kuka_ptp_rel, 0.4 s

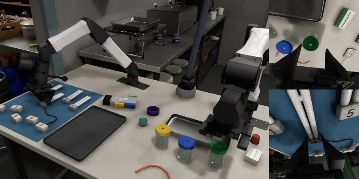R joints -25 41 73 48 79 -30, 498 -497 15, 36 4 -93, -11 99 0, 43. L joints 0 24 77 79 89 2, 397 293 109, 0 -2 -100, -4 100 -2, 75. Camera 1010 374 565, -73 -51 -46, -58 82 1

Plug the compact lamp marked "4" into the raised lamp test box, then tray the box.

R: PTP_REL {A1 0.03, A2 0.00, A3 -0.68, A4 0.78, A5 0.00, A6 0.00}
R: GRIP(21.0)
